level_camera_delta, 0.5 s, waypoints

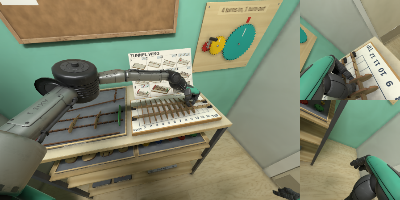R 479 568 20, 0 100 0, 26 0 96, 96, tips 15 -12 123, 21 106 124, 4 106 125, -13 107 122, -28 104 102. L 210 377 417, 12 99 2, -96 12 -27, 0, tips 15 -37 125, 16 -55 126, 6 -44 64, -10 -41 58, -21 -41 52. Base. Head 15 30. Camera 1279, -3 63 78, 100 4 0

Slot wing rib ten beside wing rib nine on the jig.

R500500500t500500500i500500500r500500500 L500500500500500500505t500504500i499494500m500501505r500500505l500501504 B500500500
